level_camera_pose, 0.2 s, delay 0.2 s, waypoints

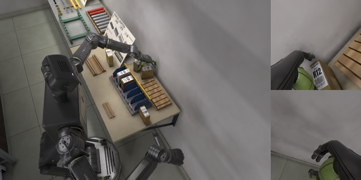R 209 1063 338, 2 100 1, 98 -2 21, 26, tips 15 26 125, 24 67 125, 6 67 125, -10 40 66, -22 39 59. L 113 1206 1105, 5 100 2, -98 5 -20, 96, tips 15 18 121, 22 -111 122, 4 -113 124, -10 -38 59, -21 -38 54. Base. Camera 1326, 1 81 59, 100 -1 0
R552766335502600501598498521026t500500500i500500500m500500500r500500500l500500500 L528801526505600502402505480096t500500500i500500500m500500500r500500500l500500500 B500500500

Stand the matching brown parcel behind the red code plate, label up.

Ri500501500l501500499 L528804526506600502402506479096i500499500l501500500
